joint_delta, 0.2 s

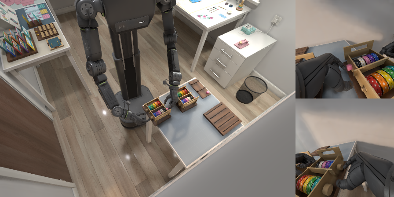R joints 16 12 -24 47 108 -44 -41, 479 -59 41, -15 85 -50, 99 17 0, 21, tips 12 16 104, 13 63 105, 6 36 62, -8 34 56, -18 33 50. L joints -3 16 -21 84 31 -28 27, 457 101 44, 8 -57 -82, -99 -13 -1, 22, tips 13 -15 104, 13 -64 105, 6 -36 63, -8 -34 55, -18 -33 50. Torso joints 919. Base. Camera 903 -245 986, -49 22 -84, 39 92 1

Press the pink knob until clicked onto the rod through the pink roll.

R499500499502499501501500t500500500i500500500m500500499r500500500l500501500 L500498500499499500500501t499500500i500500500m500500500r500500500l501500499 B500500500
